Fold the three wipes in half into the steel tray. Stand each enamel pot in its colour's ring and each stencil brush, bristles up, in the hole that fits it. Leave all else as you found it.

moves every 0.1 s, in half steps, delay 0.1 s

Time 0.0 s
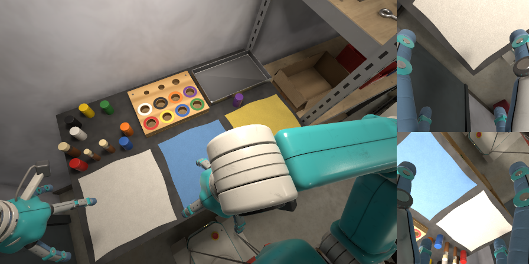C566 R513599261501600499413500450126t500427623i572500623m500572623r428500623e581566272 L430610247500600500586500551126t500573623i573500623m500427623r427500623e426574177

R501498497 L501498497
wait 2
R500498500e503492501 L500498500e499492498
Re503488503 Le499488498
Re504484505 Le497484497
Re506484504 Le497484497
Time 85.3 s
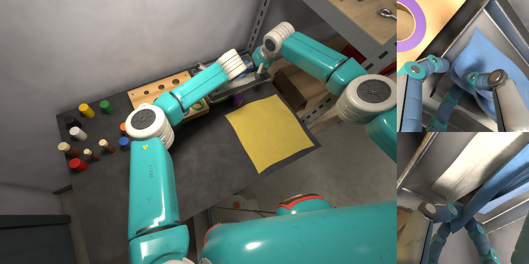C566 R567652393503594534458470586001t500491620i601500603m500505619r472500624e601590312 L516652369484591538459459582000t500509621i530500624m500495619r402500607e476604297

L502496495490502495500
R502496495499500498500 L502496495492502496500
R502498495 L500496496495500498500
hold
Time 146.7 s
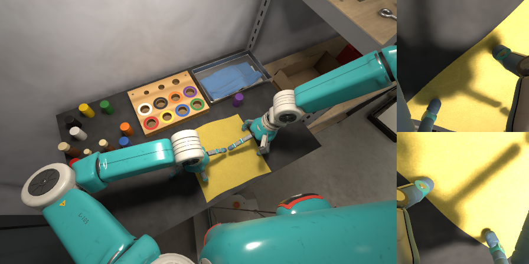C566 R554659313485599493458500591089t500449623i601500603m500551623r402500606e607550307 L505659290515599507458500591089t500552623i601500603m500449624r402500607e429609262

R499504498 L502504499
R499506498m500501501 L502506499
hold
hold
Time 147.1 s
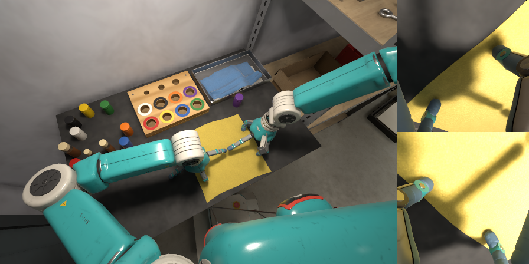C566 R554660313485599493458500591089t500448623i601500603m500551623r402500606e606550307 L505660290516599507458500591089t500552623i601500603m500449623r402500607e429609262

hold
hold
hold
Lt500487500
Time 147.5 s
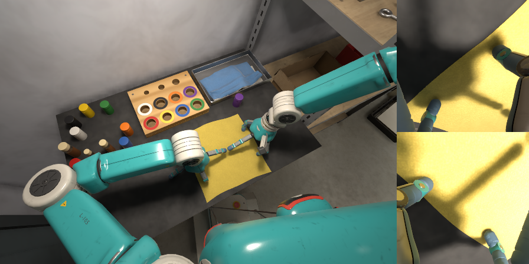C566 R554660313485599493458500591089t500448623i601500603m500550623r402500606e606550307 L505660290516599507458500591089t500552623i601500603m500449623r402500607e429609262

Lt500491501
Lt500495502
Rm500502501 L501506497t500495502m500508500
Lt500495502
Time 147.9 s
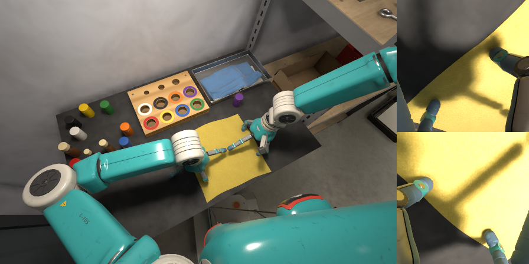C566 R554660313485599493458499591089t500448623i601500603m500550623r402500606e606550307 L505659291515598508458499591087t500548625i601500603m500448623r402500607e429609262

Lt500493502
Rm500503500 Lt500492501
Rm500504500 Lt500491501
L503508497496502500500t500490500
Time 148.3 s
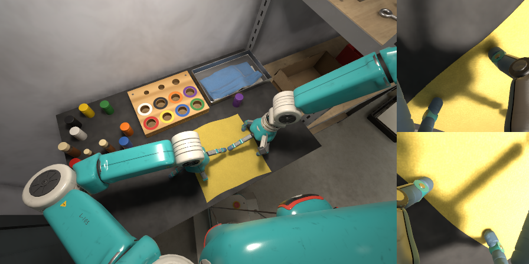C566 R554660313485599494458499591089t500448623i601500603m500550623r402500606e606550307 L504659291515598509457498590081t500547626i601500603m500453623r402500607e429609262

Rm500505500
L502508495t500490500
hold
Rt500510500m500503500
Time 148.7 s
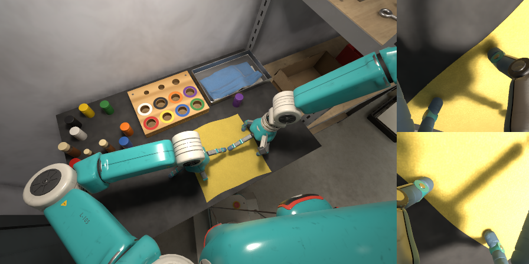C566 R554660313485599493458500591089t500448623i601500603m500551623r402500606e606550307 L504659291514599509458498590080t500546626i601500603m500453623r402500607e429609262

Rt500509501m500501500
Rt500504502
Rt500505502m500492500
Rt500503501m500497502
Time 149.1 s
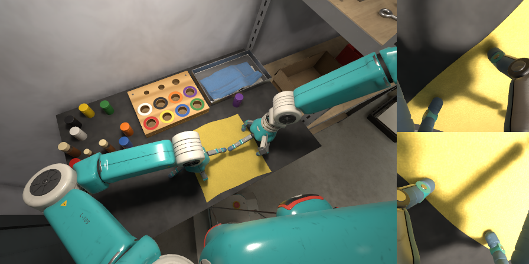C566 R554660312485599493458500591089t500450624i601500603m500552623r402500606e607550308 L504659291514599509458498591080t500546626i601500603m500453623r402500607e429609262

Rt500502500m500497502
Rt500514499m500501500
Rt500505502
Rt500506502m500493500
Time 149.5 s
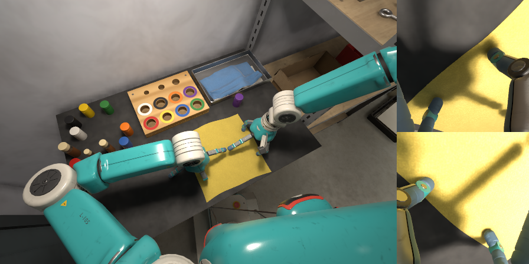C566 R554660312485599493457500591087t500451624i601500603m500551623r402500606e607550307 L504659291514599509458498591080t500546626i601500603m500453623r402500607e429609262

Rt500500499m500493500
Rm500497501
Rt500514499
Rt500507502m500501501
